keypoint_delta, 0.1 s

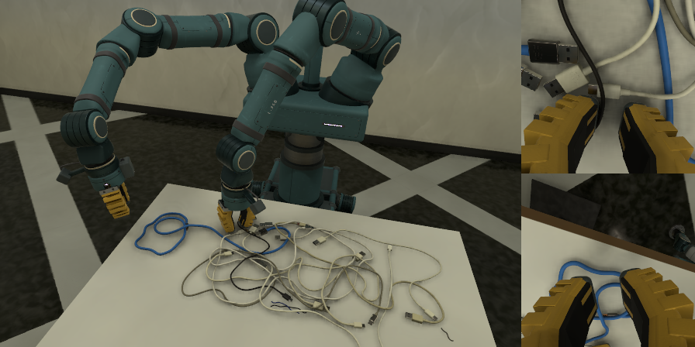R -299 531 688, 21 98 1, -28 5 96, 21. L -38 596 714, 0 100 1, -89 1 -45, 18. Camera 611, 2 53 85, 100 -3 0

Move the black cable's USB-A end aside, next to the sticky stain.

R500500499499501505501500497 L503508501512499505488500493
